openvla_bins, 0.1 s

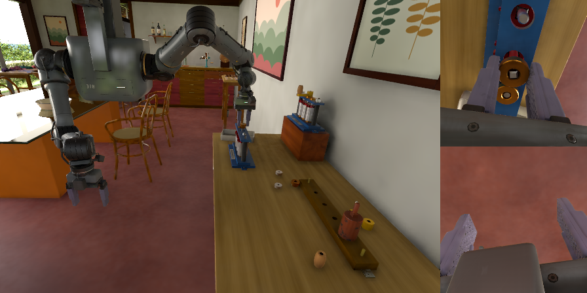R -465 197 808, -4 92 40, -100 -2 -4, 94. L 111 -112 1087, -4 92 39, -100 -2 -5, 32. Base. Camera 1303, 4 -92 -40

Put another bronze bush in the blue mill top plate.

128 128 128 128 128 128 255 128 130 129 127 128 127 57 128 128 128
